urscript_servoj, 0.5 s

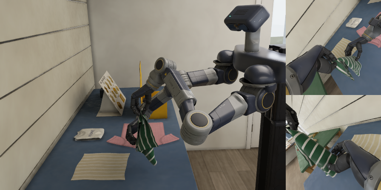R joints -29 88 129 72 -39 -96 -57, 538 7 157, -34 86 -38, 93 37 0, 41, tips 15 21 124, 21 76 125, 4 78 125, -12 75 122, -28 76 110. L joints 28 83 -58 98 60 -95 38, 518 72 311, 0 0 -100, -94 35 0, 0, tips 15 -43 122, 21 -58 125, 4 -58 124, -13 -55 121, -27 -57 109. Torso joints 586. Base. Camera 487 1208 728, 2 -96 -29, -100 -1 -4
servoj([-0.5046, 1.5359, 2.2506, 1.2630, -0.6851, -1.6831, -0.9881]) # right
rq_move(146) # right
set_thumb([0.015, 0.021, 0.124]) # right
set_index([0.021, 0.076, 0.125]) # right
set_middle([0.004, 0.078, 0.125]) # right
set_ring([-0.012, 0.075, 0.122]) # right
set_little([-0.028, 0.076, 0.110]) # right
servoj([0.4911, 1.4452, -1.0161, 1.7152, 1.0552, -1.6502, 0.6575]) # left
rq_move(255) # left
set_thumb([0.015, -0.043, 0.122]) # left
set_index([0.021, -0.058, 0.125]) # left
set_middle([0.004, -0.058, 0.124]) # left
set_ring([-0.013, -0.055, 0.121]) # left
set_little([-0.027, -0.057, 0.109]) # left
set_torso([0.586])
set_base([0.000, 0.000, 0.0000])

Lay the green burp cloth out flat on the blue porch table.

rq_move(206) # right
set_thumb([0.016, 0.035, 0.122]) # right
set_index([0.021, 0.065, 0.124]) # right
set_middle([0.004, 0.070, 0.124]) # right
set_ring([-0.012, 0.067, 0.122]) # right
set_little([-0.027, 0.070, 0.110]) # right
set_thumb([0.017, -0.048, 0.120]) # left
set_index([0.021, -0.054, 0.123]) # left
set_middle([0.004, -0.057, 0.124]) # left
set_base([0.000, 0.000, -0.0001])
